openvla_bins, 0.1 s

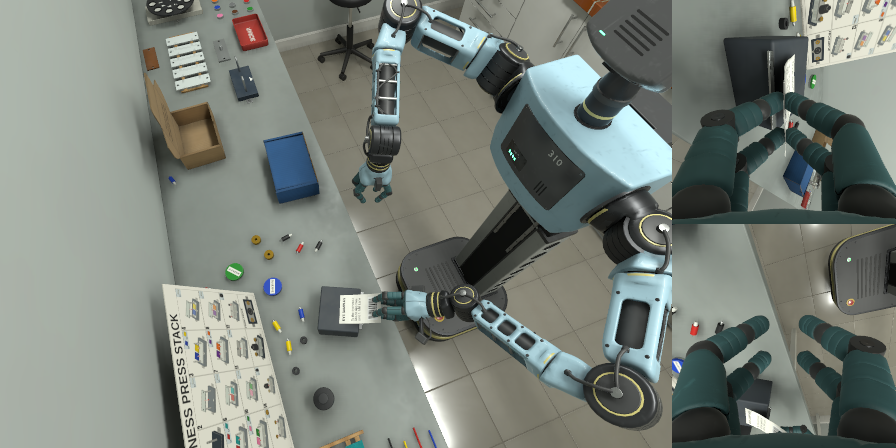R 96 -86 997, -7 48 88, 99 -4 10, 24, tips 18 -20 131, 19 20 131, -19 20 131, -19 -20 132. L 110 217 909, -87 16 47, -49 -43 -76, 0, tips 18 6 130, 19 -6 130, -19 -4 130, -19 7 130. Base. Camera 1883, -2 -45 -89

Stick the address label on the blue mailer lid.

128 128 128 128 128 128 55 128 128 128 128 128 128 128 128 128 128 128 128 135 125 114 128 128 128 0 128 128 128 128 128 128 128 128 128 128 128 128 128 128 128
